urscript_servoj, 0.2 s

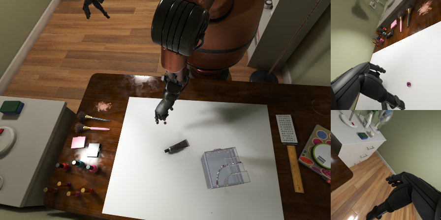R joints -45 64 -22 91 -70 17 98, 545 98 303, 0 0 -100, 100 0 0, 81, tips 13 -10 103, 18 89 104, 3 90 105, -11 90 102. L joints 73 58 3 126 0 -60 -26, 195 480 93, -9 7 -99, -60 -80 -1, 55, tips 13 7 104, 13 -85 105, 5 -37 63, -8 -34 55. Torso joints 291. Camera 81 797 817, 14 -43 -89, -99 -14 -9
servoj([-0.7858, 1.1180, -0.3881, 1.5911, -1.2274, 0.3018, 1.7156]) # right
rq_move(0) # right
set_thumb([0.013, -0.010, 0.103]) # right
set_index([0.018, 0.089, 0.104]) # right
set_middle([0.003, 0.090, 0.105]) # right
set_ring([-0.011, 0.090, 0.102]) # right
servoj([1.2710, 1.0171, 0.0597, 2.1957, 0.0051, -1.0493, -0.4481]) # left
rq_move(80) # left
set_thumb([0.013, 0.007, 0.104]) # left
set_index([0.013, -0.085, 0.105]) # left
set_middle([0.005, -0.037, 0.063]) # left
set_ring([-0.008, -0.034, 0.055]) # left
set_torso([0.291])

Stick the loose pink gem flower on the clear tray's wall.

servoj([1.2673, 1.0506, 0.0584, 2.1663, 0.0124, -1.0548, -0.4441]) # left
rq_move(131) # left
set_thumb([0.013, -0.005, 0.096]) # left
set_index([0.013, -0.072, 0.093]) # left
